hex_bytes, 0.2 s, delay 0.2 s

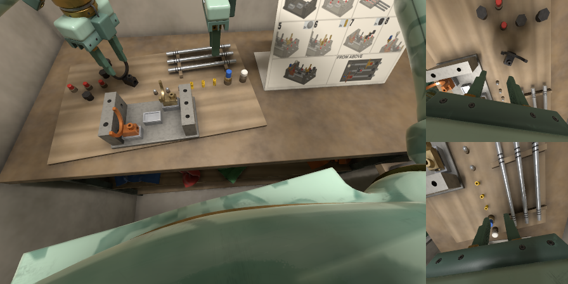R 4 292 426, 0 100 0, -15 0 99, 30. L -259 292 359, -1 100 -1, 31 1 95, 46. Base. Camera 1252, 0 91 41, 100 0 0

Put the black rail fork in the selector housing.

800800800800800800BA382E82F8527FD7F1831959800800800
